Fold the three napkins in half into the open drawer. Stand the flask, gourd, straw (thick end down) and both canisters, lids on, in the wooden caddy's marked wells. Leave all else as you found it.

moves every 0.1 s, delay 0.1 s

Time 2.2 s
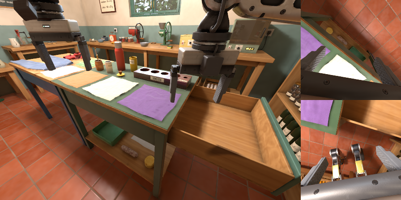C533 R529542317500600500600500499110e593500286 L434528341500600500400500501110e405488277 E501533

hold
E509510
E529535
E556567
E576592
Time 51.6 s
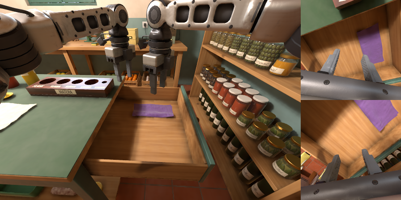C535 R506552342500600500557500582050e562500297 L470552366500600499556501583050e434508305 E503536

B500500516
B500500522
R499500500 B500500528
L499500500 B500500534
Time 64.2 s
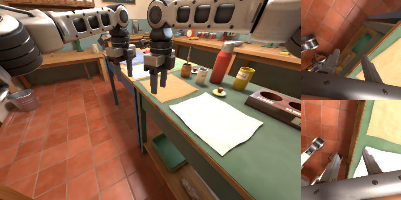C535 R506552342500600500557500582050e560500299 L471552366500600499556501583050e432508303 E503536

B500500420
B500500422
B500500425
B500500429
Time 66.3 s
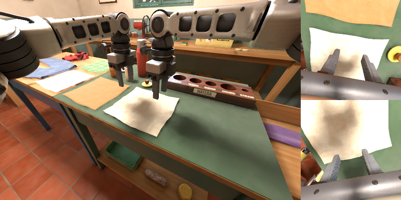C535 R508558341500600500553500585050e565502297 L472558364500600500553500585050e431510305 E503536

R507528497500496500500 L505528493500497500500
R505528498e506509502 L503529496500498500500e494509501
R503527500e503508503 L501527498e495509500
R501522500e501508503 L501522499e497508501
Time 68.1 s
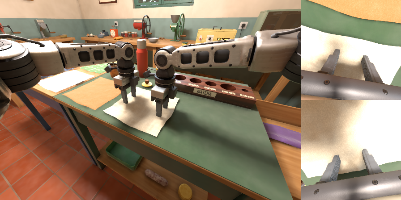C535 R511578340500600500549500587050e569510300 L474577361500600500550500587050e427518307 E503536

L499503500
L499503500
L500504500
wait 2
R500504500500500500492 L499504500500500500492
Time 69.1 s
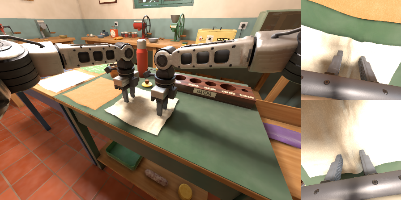C535 R511578340500600500549500587038e570510300 L474578361500600500550500587035e427518307 E503536

hold
R501503500500500500492 L500503501500500500492
hold
R501504501499500499492 L500504501500500500492
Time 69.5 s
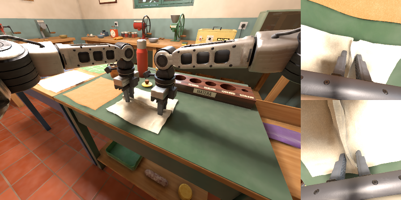C535 R511578340499600500549500587023e570510300 L474578361500600500550500587020e427518307 E503536

hold
R500504500500500500494 L500504500500500500495
hold
R500504500500500500497 L500504501500500500497
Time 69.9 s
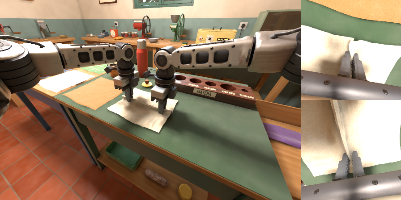C535 R511578340500600500549500587009e569510300 L474578361500600500549500587005e427518307 E503536

hold
R501503500499500500497
hold
R501504501 L500504501499500500497
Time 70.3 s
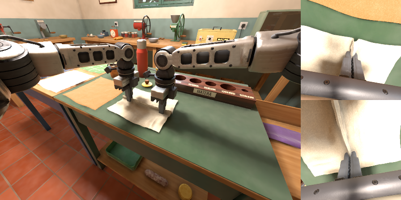C535 R511578340500600500549500587002e570510300 L474578361500600501549500587002e427518307 E503536

hold
L500504500500500500500
hold
hold
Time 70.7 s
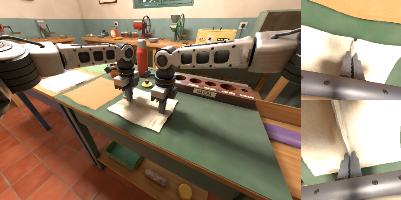C535 R511578340499600500549500587002e570511300 L474578361500600500549500587002e427518307 E503536

hold
hold
hold
L500505501
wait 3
L500504500
hold
hold
R501499500 L500499501
R501493500 L500494501
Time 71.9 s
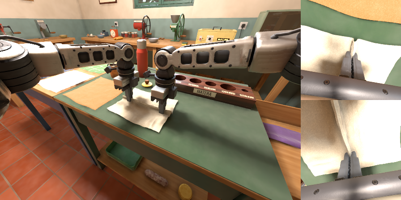C535 R511578340499600500549500587002e570511300 L474578361500600500549500587002e427518307 E503536

R500484500 L500485500
R500478500 L500478500
R500476500 L500476500
R500477500 L500477500
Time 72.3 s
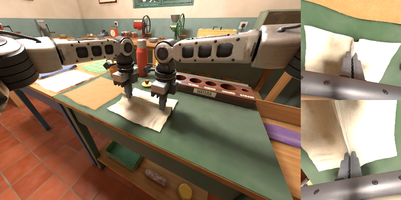C535 R511572340500600500549500587002e570508299 L474572361500600500549500587002e427516306 E503536

R500477500500500499500 L500476500
R500476500e496487495 L500476500
R499476500 L500477501
R500477500 L500477500e507488498
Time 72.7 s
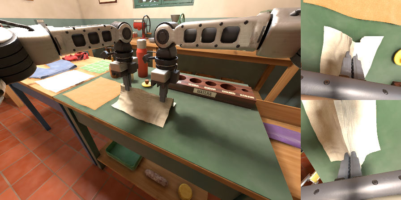C535 R511562340500600500549500587002e569504298 L474562361500600500549500587002e428512305 E503536

R500478500 L500477500e507488498
R500476500 L500477500e506489497
R500477500 L500477501
R500478500 L500478501
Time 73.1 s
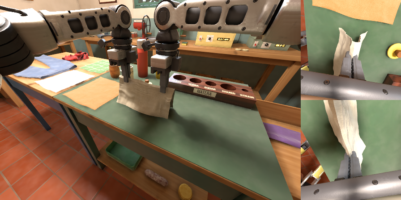C535 R511551340500600500549500587002e567500296 L474551361500600500549500587002e431507304 E503536

R500482500 L500482500
R500487500 L500487500
R500493500 L500493500
hold
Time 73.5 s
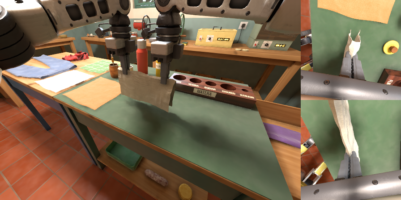C535 R511543340500600500549500587002e566497295 L474543361500600500550500587002e434504303 E503536

hold
hold
hold
hold
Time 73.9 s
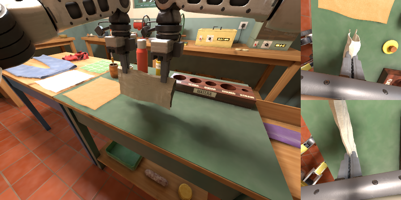C535 R511543340501600500549500587002e566497295 L474543361500600500549500587002e434504303 E503536

hold
hold
hold
hold
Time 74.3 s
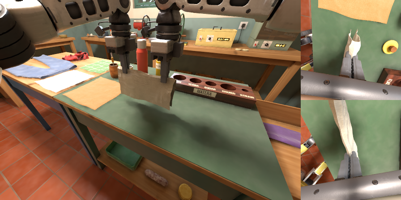C535 R511543340501600500549500587002e566497295 L474543361500600500549500587002e434504303 E503536

hold
hold
hold
hold
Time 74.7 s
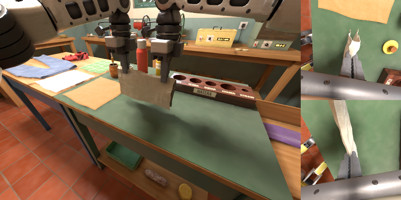C535 R511543340501600500549500587002e566497295 L474543361500600500549500587002e434504303 E503536

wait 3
B500500504
B500500512
B500500521
R499500500 L499500500 B500500529
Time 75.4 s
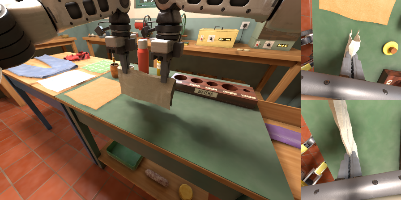C535 R511543340500600500549500587002e566497295 L474543361500600500549500587002e434504303 E503536

B500500537
L499500500 B500500545
L499500500 B500500553
R499500500 L499500500 B500500560
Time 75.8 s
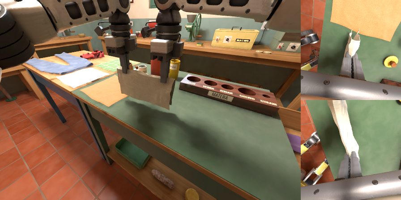C535 R510543340501600500549500587002e565497295 L474543361500600500549500587002e434504303 E503536

L499500500 B500500566
B500500570
B500500574
B500500578
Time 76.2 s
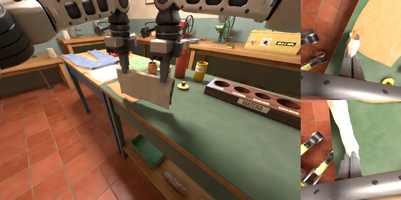C535 R510543340501600500549500587002e565497295 L473543361500600500549500587002e434504303 E503536

L499500500 B500500581
B500500582
B500500582
B500500582
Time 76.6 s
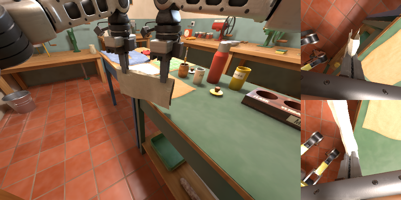C535 R510543340501600500549500587002e565497295 L473543361500600500549500587002e434504303 E503536

B500500580
B500500578
B500500574
B500500570
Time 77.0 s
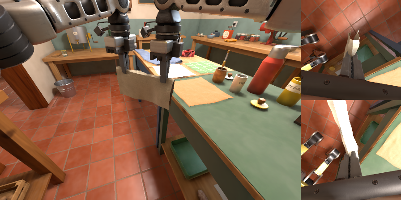C535 R510543340501600500549500587002e565497295 L473543361500600500549500587002e434504303 E503536

B500500565
B500500559
L501500500 B500500552
B500500544
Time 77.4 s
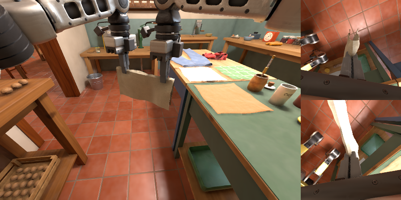C535 R510543340501600500549500587002e565497295 L473543361500600500549500587002e434504303 E503536

B500500536
R501500500 B500500528
B500500520
R501500500 L501500500 B500500511
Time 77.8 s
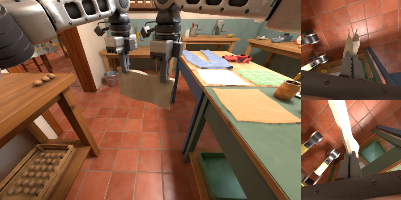C535 R510543340501600500549500587002e565497295 L473543361500600500549500587002e434504303 E503536

B498500504
L501500500 B490500500
R501500499 B478500499
R500499498501500500500 L500499499500500500500 B465500499
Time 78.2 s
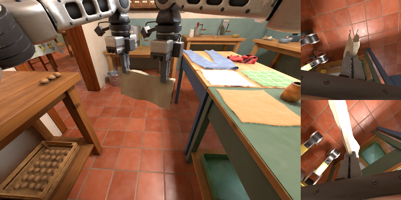C535 R510543340501600500549500587002e565497294 L474543361500600500549500587002e434504303 E503536

B455500500
R500499499 B447500500
B441500499
B436500499
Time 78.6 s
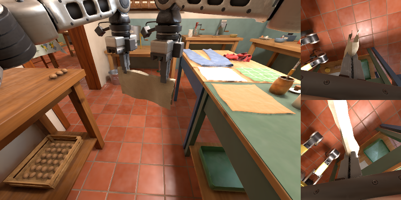C535 R510543340500600500550500587002e566497295 L474543361500600500550500587002e434504303 E503536

B435500499
B436500500
B440500500
B446500499
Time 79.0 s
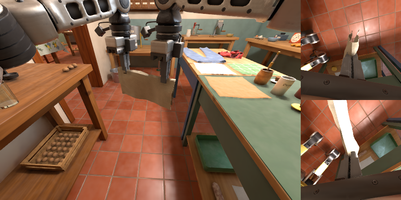C535 R510543340500600500550499587002e566497295 L474543361500600500550500587002e434504303 E503536

B454500499
B463500500
B474500500
B486500500
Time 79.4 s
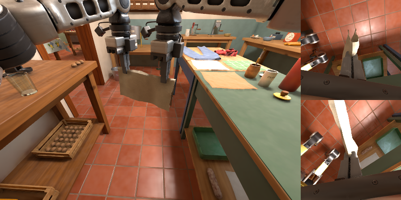C535 R510543340500600501550499587002e566497295 L474543362500600500550500587002e434504304 E503536

B496500498
B501500494
B501500489
B500500483
